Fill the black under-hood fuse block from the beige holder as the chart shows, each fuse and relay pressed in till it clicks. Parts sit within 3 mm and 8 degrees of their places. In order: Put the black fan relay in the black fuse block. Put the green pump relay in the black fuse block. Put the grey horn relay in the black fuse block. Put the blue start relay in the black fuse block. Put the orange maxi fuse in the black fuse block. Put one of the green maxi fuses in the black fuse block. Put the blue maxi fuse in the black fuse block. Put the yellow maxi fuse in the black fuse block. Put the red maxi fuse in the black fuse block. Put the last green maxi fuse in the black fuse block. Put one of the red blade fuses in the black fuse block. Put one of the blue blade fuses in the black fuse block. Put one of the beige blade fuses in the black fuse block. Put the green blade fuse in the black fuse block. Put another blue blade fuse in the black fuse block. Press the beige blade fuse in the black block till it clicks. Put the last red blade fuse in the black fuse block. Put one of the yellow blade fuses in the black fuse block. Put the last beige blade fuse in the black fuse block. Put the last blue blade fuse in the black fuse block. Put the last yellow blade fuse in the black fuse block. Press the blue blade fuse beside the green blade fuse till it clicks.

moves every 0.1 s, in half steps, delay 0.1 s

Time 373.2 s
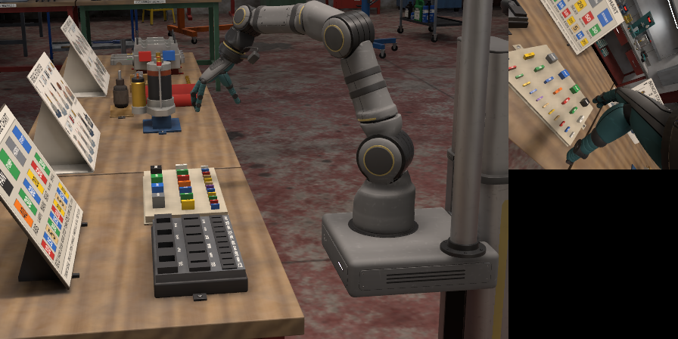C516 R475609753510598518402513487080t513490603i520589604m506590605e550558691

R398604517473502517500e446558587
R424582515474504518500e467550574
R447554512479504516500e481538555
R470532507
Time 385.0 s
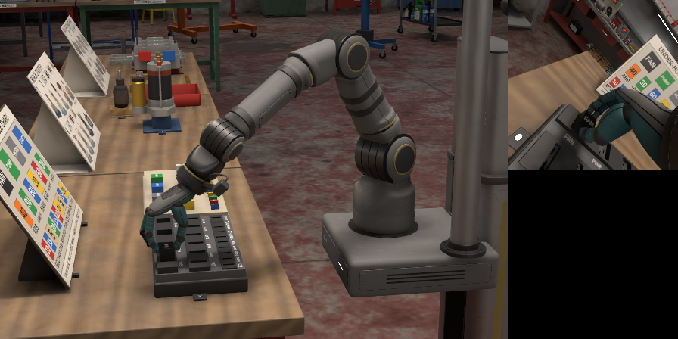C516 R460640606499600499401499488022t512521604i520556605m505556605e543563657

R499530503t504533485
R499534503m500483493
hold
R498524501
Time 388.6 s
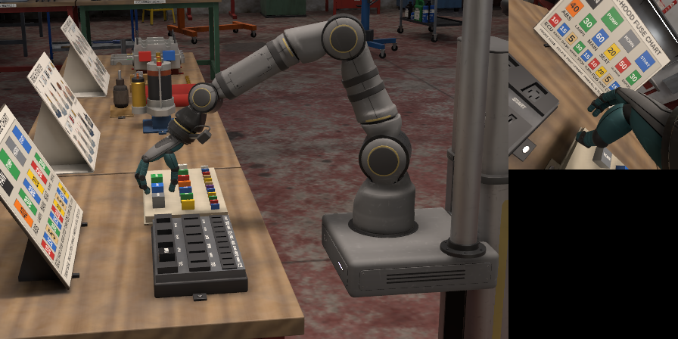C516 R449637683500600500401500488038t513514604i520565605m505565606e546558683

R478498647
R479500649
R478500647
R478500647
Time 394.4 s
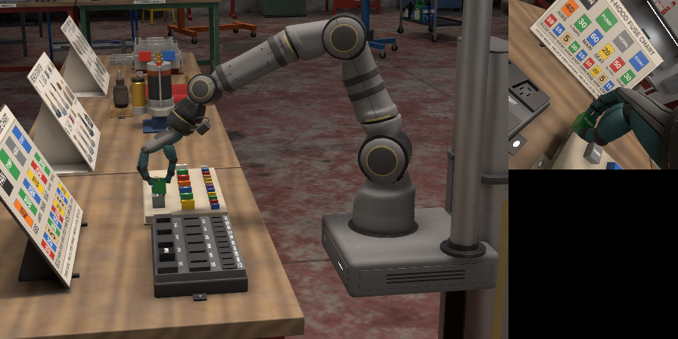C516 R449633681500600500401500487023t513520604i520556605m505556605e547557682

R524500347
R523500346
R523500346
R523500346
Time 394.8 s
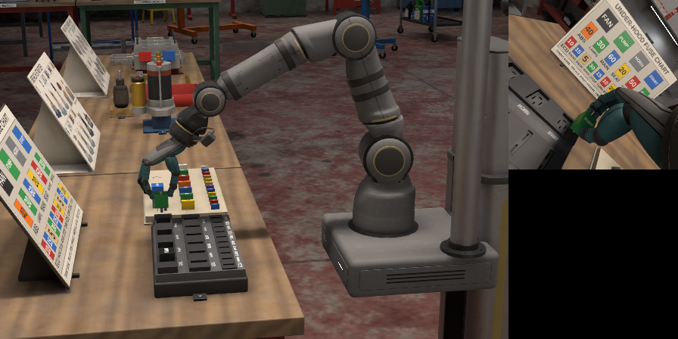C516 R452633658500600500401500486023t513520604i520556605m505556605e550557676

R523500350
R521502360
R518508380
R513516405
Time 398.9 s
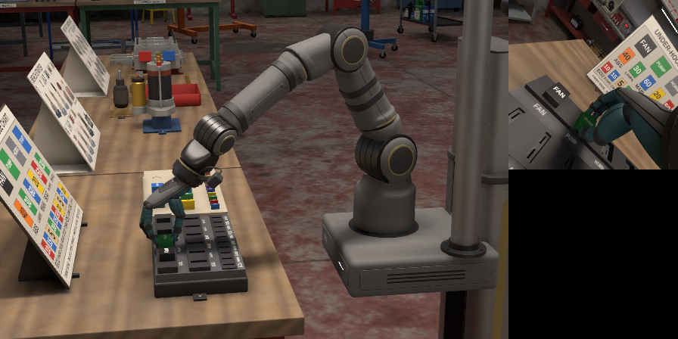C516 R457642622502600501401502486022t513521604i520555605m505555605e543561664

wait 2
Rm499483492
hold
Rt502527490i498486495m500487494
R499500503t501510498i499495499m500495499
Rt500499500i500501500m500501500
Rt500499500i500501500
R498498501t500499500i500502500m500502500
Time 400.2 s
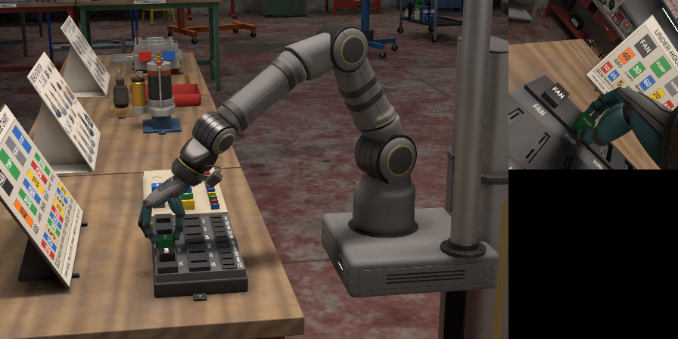C516 R457641622502600502401503486030t513517605i520559605m505559606e543561664

R490472562t500499500
R485478592
R481488618
R480494637498500501500t500501500
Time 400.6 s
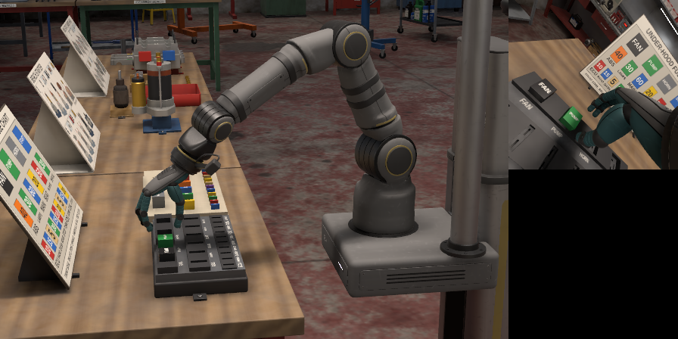C516 R456637629502600501401503486039t513513605i520565605m505565606e545559668

R478498647
R478498652499500503500
R478498652
R476498653
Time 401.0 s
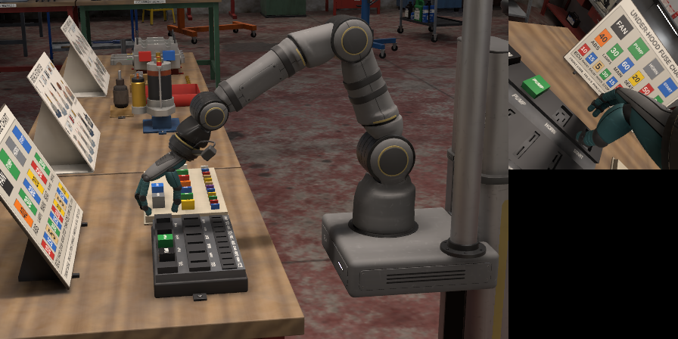C516 R453637650502600501401502486038t513514605i520565605m505565606e547557674

R476500653
R476500653
R476500653498500501500
R476502653
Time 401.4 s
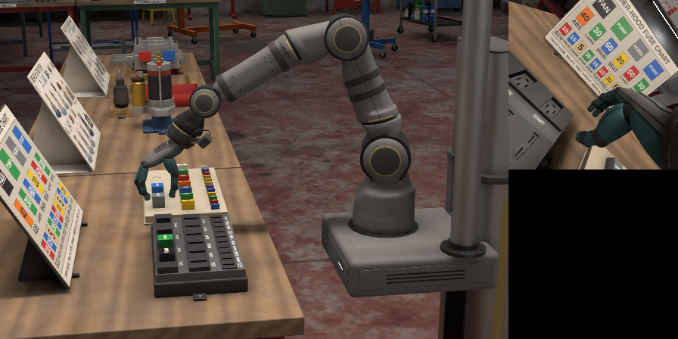C516 R450637673501600501401501486038t513514605i520565605m505565606e546558681

R478512647499500503500
R481522635
R484540603
R490552571
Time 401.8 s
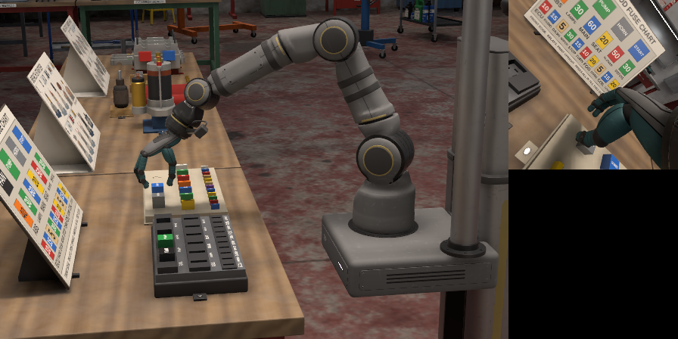C516 R447638695501600500401501486038t513514605i520565605m505565606e543560689

R494552539
R498544517
R499530507
R499520503
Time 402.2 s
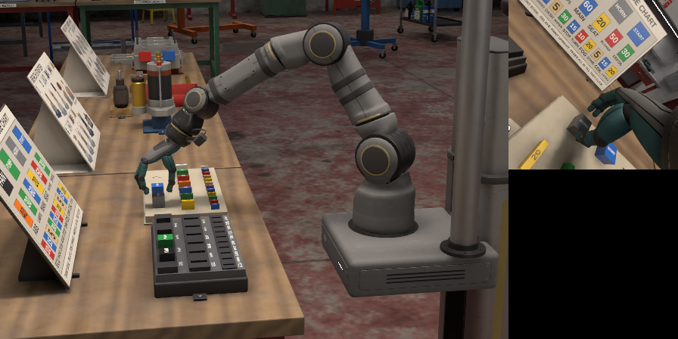C516 R445645704500600500401500486038t513514605i520565605m505565606e539563694

hold
hold
hold
hold
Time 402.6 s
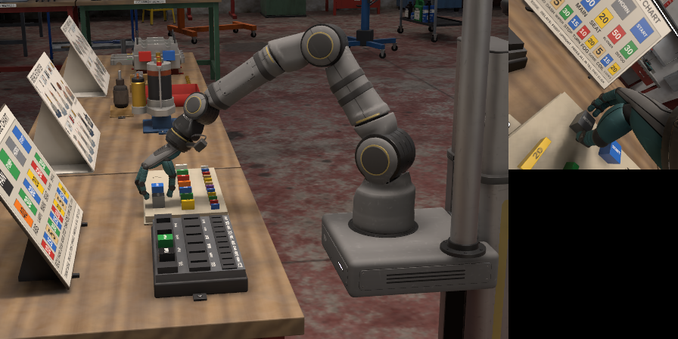C516 R445648705500600500401500486038t513514605i520565605m505565606e538564695

hold
hold
R501500497
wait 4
Rt500503500i500497500m500497500
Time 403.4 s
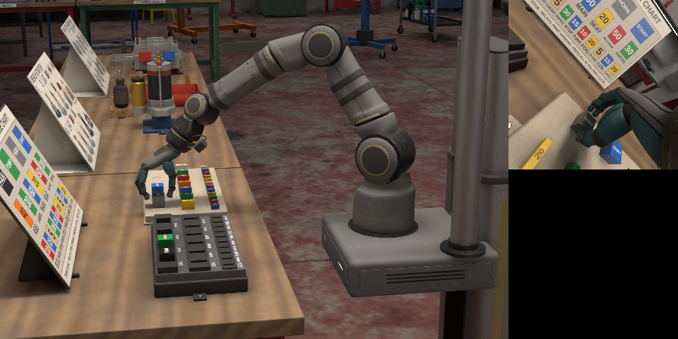C516 R445648704500600500401500486038t513514605i520565605m505565606e538564695

Rt500505500i500495500m500494500
Rt500505500i500495500
Rt500505500i500495500m500494500
Rt500505500i500495500m500494500
Rt500505500i500494500m500494500
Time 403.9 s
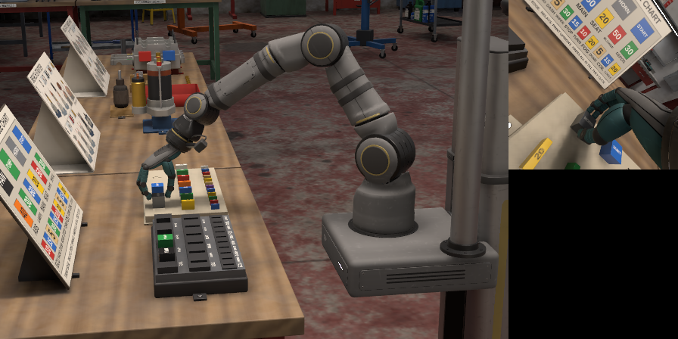C516 R445648704500600500401500486028t513519605i520559605m505559606e538564695

Rt500501500i500499500m500498500
Rt500508498i500497499m500497498
Rt501514496i499495498m500494497
Rt501518494i499492497m500491496
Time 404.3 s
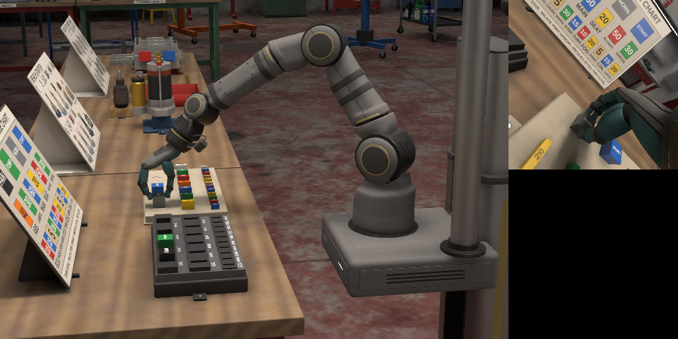C516 R445648704500600500401500486025t513519605i520557606m505557606e538564695

Rt501517495i499492498
Ri499491498
Rm499491497
hold
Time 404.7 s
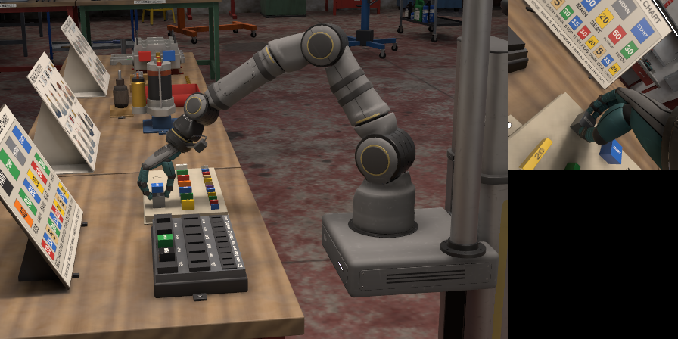C516 R445648704500600500401500486023t513521604i520557605m506556605e538564695

hold
R500490500
R500478500
R501458497
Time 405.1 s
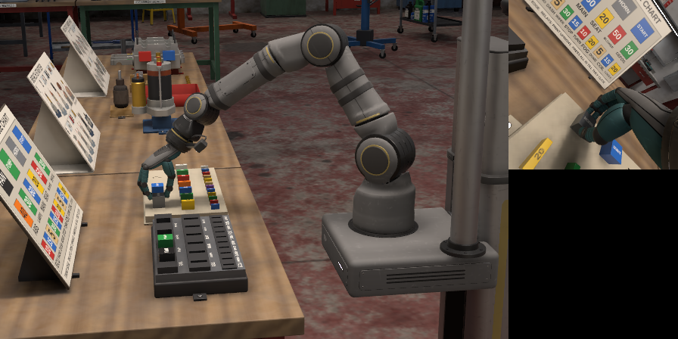C516 R445648704500600500401500486023t513521604i520557605m505556605e538564695

R502440490
R505428463
R509426432
R516442401
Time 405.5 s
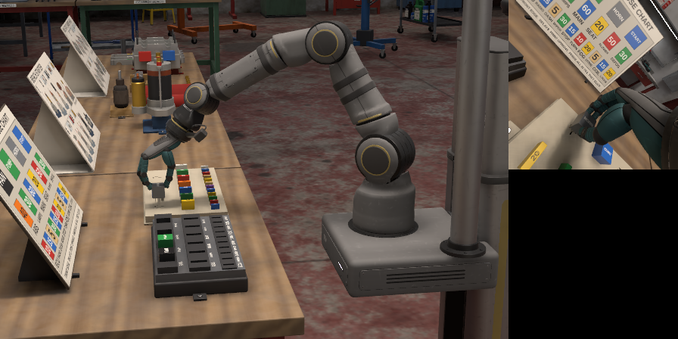C516 R446640703500600500401500487023t513521604i520557605m505556605e541562692

R518464384
R520482374
R520492367500498500500
R520496367
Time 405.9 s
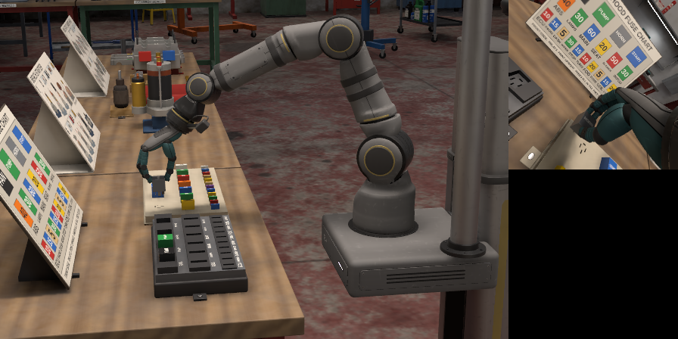C516 R448633687500600500401500487023t513521604i520557605m505556605e546558685

R522500366
R520500367
R519500365497498499500
R522500366
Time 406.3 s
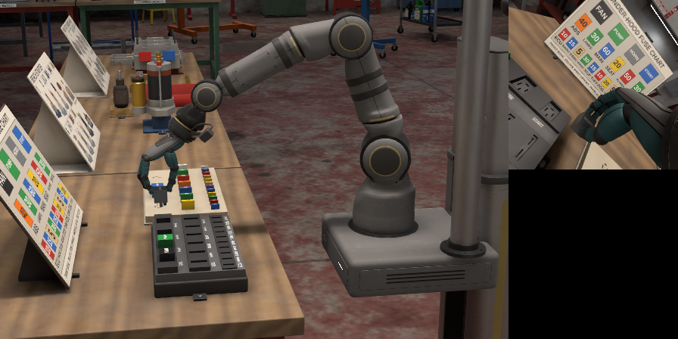C516 R451633667500600501401500486023t513521604i520557605m505556605e549557679

R521502369
R518508384500498500500
R514516407
R509524441
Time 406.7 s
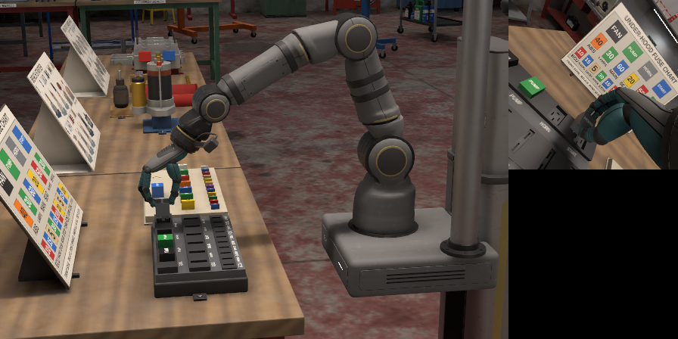C516 R454633647500600500401500485023t513521604i520557605m505556605e549557674

R506526468
R502524487
R500516496
hold
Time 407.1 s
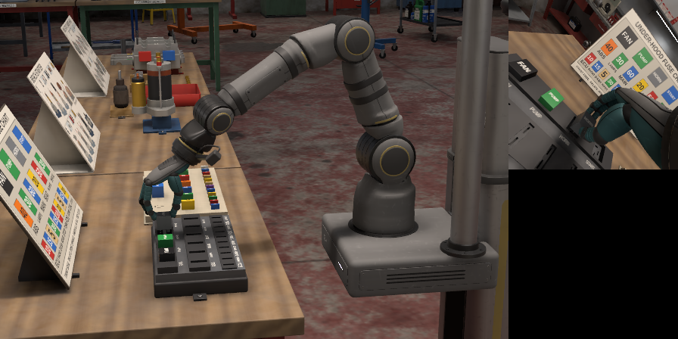C516 R455637639500600500401500485023t513521604i520557605m505556605e547558672

hold
hold
R499500503
hold
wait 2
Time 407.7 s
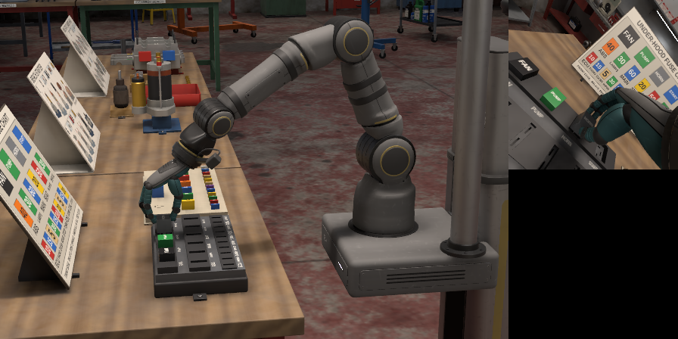C516 R455638639500600500401500484023t513521604i520557605m505556605e547558672

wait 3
R501502502499500503500
hold
R501508502
R501510502
R500510500498500501500
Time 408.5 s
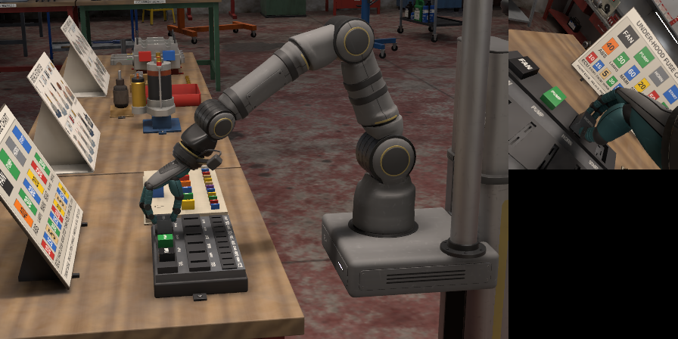C516 R455639639499600500401499484023t513521604i520557605m505556605e547558672

hold
hold
hold
hold
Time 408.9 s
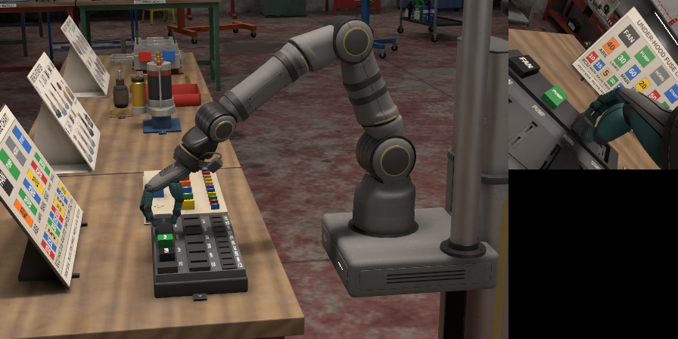C516 R455640639498600499401498485023t513521604i520557605m505556605e547558672

hold
R501504502t501520494i499489497m500489496
R501508502t503531488i498484495m500484493
R501516502t504534485i498482494m499482492
R501524502t504535484i497482493
R501530502
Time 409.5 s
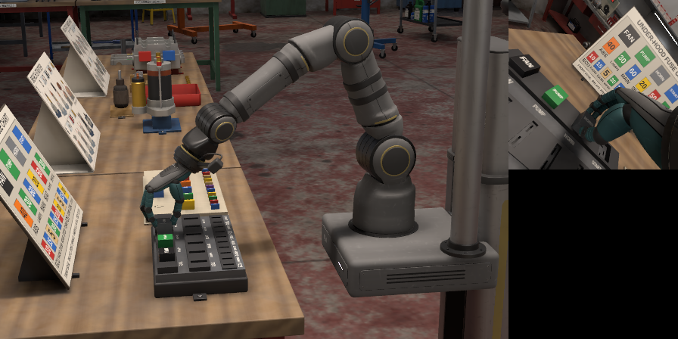C516 R456640639498600499401498484022t513521604i520556605m506556605e547558672

R499534503
R499532503
R499524503
R499508503
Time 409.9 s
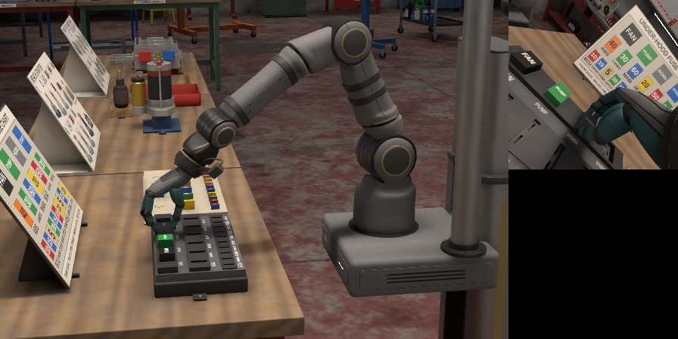C516 R456643639498600499401497484021t513522604i518556605m503556605e546558671

R499496503
R499494503
hold
hold
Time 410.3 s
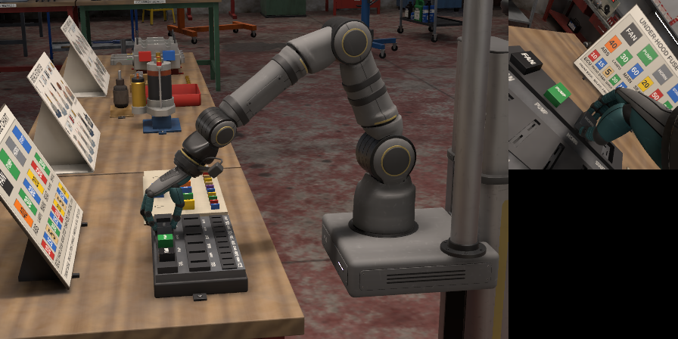C516 R456642639498600499401498484021t513522604i518556605m503556605e546558671

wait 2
R499498503t502519494i500490497m501491496
R499500503t500501500i500499500m500499500
R499498503t500499500i500501500m500501500
Rt500499500i499501500m499501500
R499492503t500499500i499502500m499502500
R499486503t500498500i500502500m500502500
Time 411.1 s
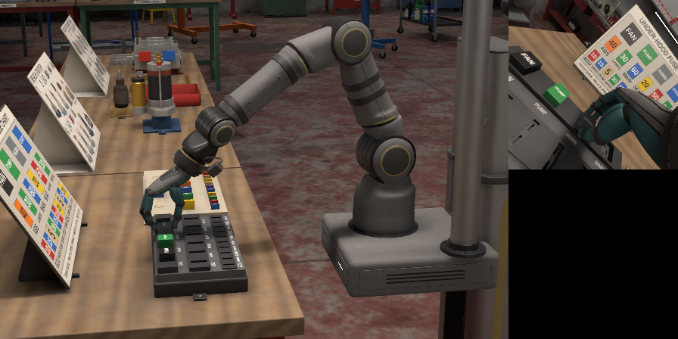C516 R456642639499600499401498484026t513519604i519558605m503558606e546558671

R497476515t499492500i501508500m501507500
R495472530t499494500i501506500
R490474562t500496500i501503500m502504500
R485480592i501500500
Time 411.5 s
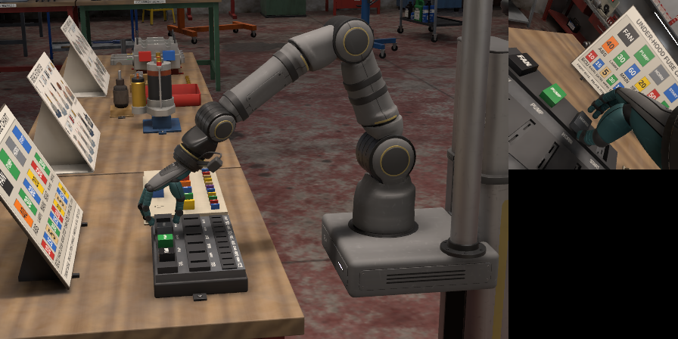C516 R455639641499600499401498485037t513514605i519565605m504563606e547558672

R480488621502502499500t500501500
R478494638m500500499
R476496648
R476498655
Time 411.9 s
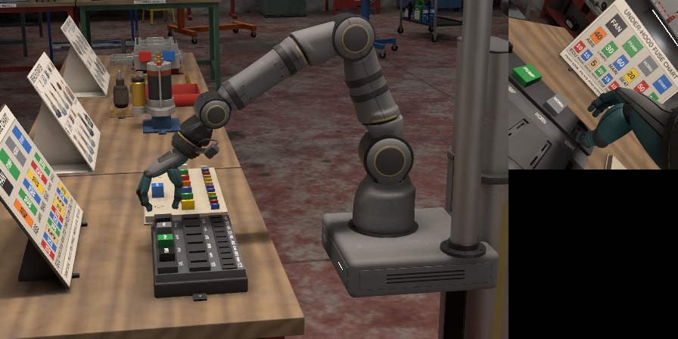C516 R453637656499600500401499485038t513514605i520565605m505564606e548557677

R477498657
R477500657
R477500657500502500500e477516560
R477500657
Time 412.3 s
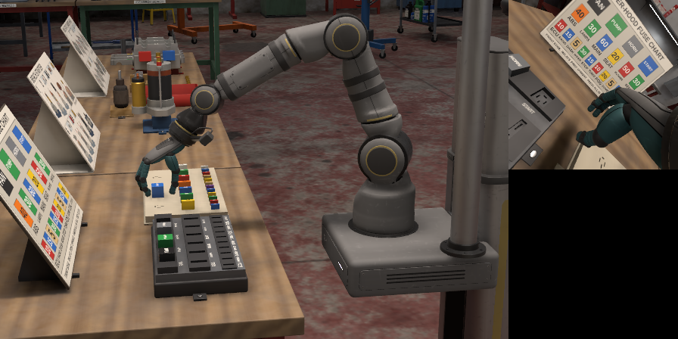C516 R449637679499600500401499485038t513514605i520565605m505564605e547558684

R477500657
R476502655
R476510648502500499500
R479524636
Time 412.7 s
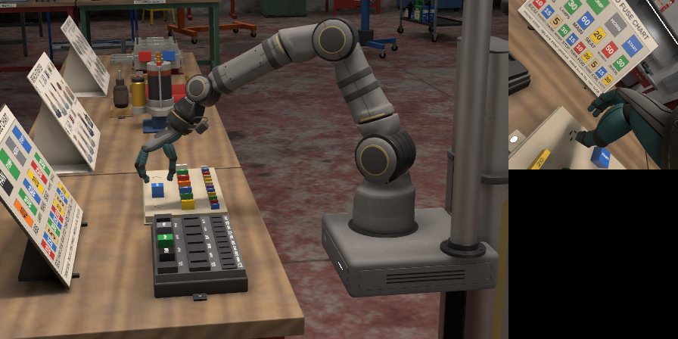C516 R446637703499600500401499486038t513514605i520565605m505564605e543561693

R483540606
R490554571500502500500
R494554539
R498546517
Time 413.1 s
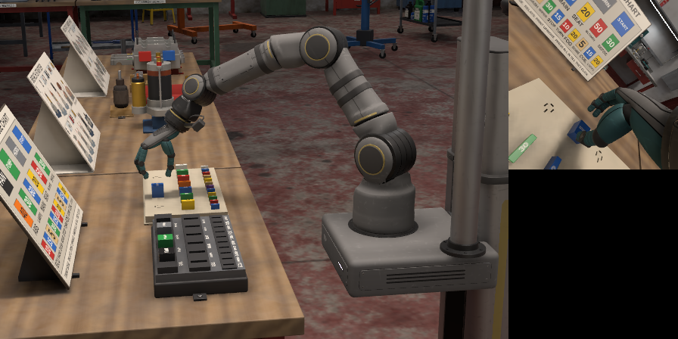C516 R443641721500600500401500486038t513514605i520565605m505564605e538567702

R498530505
R500518500
hold
hold
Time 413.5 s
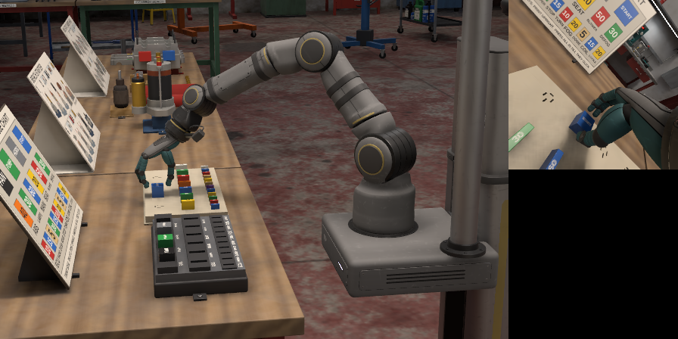C516 R443647723500600500401500487038t513514605i520565605m505564605e536569705

hold
hold
Rt500503500i500497500m500498500
Rt500505500i500495500m500496500
Rt500505500i500495500m500496500
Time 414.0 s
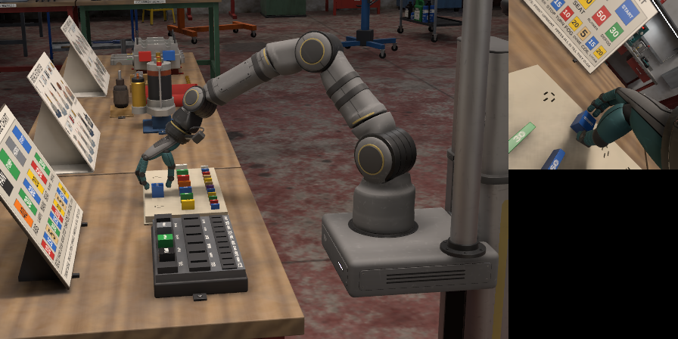C516 R443648723500600500401500487035t513515605i520563605m505563605e536569705

Rt500505500i500495500m500496500
Rt500504500i500495500m500496500
Rt500504500i500495500m500496500
Rt500499500i500499500m500496501
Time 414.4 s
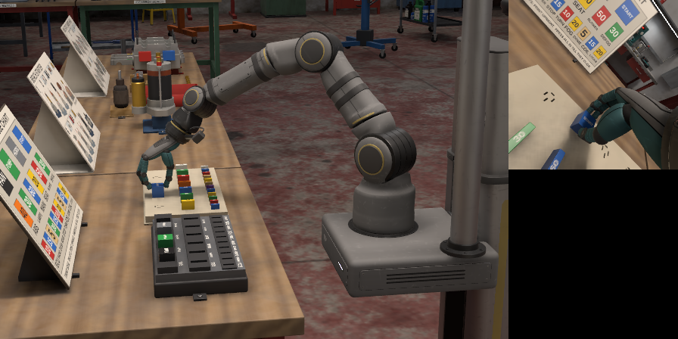C516 R443648723500600500401500487026t513520605i520558606m505559605e536569705

Rt500504499i500498499m500499500
Rt501511497i499495498m500497498
Rt501517495i499492498m500495497
Rt501517495i499491498m500494497
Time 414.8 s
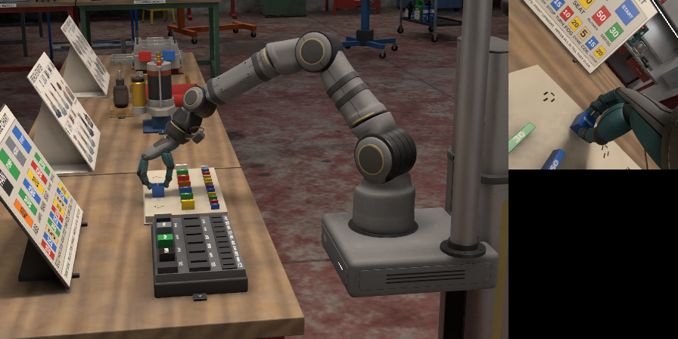C516 R443648723500600500401500487024t513521604i520557605m505558605e536569705

Rm500493498
hold
Rt502515496
hold
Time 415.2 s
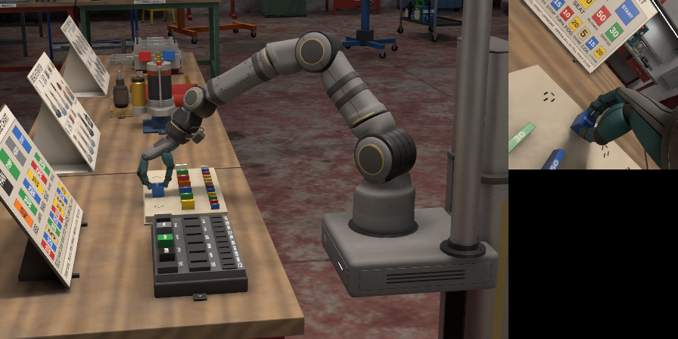C516 R443648723500600500401500487023t512522604i520557605m505558605e536569705

hold
R500492500
R500480500
R501458497
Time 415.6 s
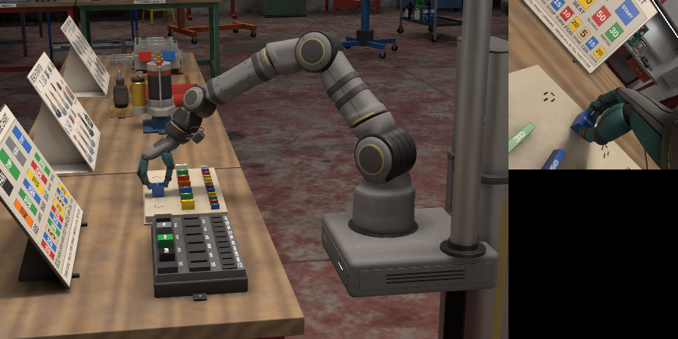C516 R443648723500600500401500487023t513522604i520557605m505558605e536569705

R501438488
R505426461
R510426429
R517444399
